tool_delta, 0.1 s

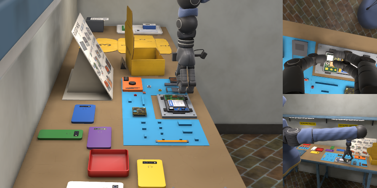R 176 584 1717, 0 100 0, 17 0 -98, 16, tips 0 -20 158, 15 19 160, -15 19 160. Base. Camera 622, 1 33 94, 100 -3 0

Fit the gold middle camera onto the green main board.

R491484494500500505497t500501500i500499500m500499500 B500500500
